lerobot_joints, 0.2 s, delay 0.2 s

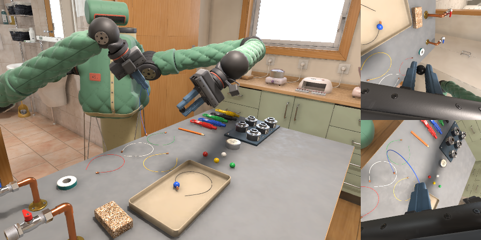R joints 82 2 -61 93 -76 88 75, 613 313 275, -33 50 -80, -18 80 58, 0. L joints -32 106 33 105 145 -49 28, 747 454 237, 37 -71 -59, 21 -56 80, 19. Torso joints 515. Camera 1426 463 459, -94 -3 -35, -4 100 4
{"right_j1.pos": 82.2, "right_j2.pos": 2.5, "right_j3.pos": -60.7, "right_j4.pos": 93.0, "right_j5.pos": -76.3, "right_j6.pos": 87.8, "right_j7.pos": 74.9, "right_grip.pos": 0, "left_j1.pos": -32.3, "left_j2.pos": 105.9, "left_j3.pos": 33.4, "left_j4.pos": 104.6, "left_j5.pos": 145.3, "left_j6.pos": -49.0, "left_j7.pos": 28.3, "left_grip.pos": 17, "t1.pos": 515.3}

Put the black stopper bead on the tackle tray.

{"right_j1.pos": 78.4, "right_j2.pos": -0.1, "right_j3.pos": -53.2, "right_j4.pos": 83.1, "right_j5.pos": -70.9, "right_j6.pos": 84.1, "right_j7.pos": 62.0, "right_grip.pos": 0, "left_j1.pos": -35.6, "left_j2.pos": 105.3, "left_j3.pos": 40.3, "left_j4.pos": 109.7, "left_j5.pos": 152.8, "left_j6.pos": -41.4, "left_j7.pos": 46.7, "left_grip.pos": 0, "t1.pos": 515.2}
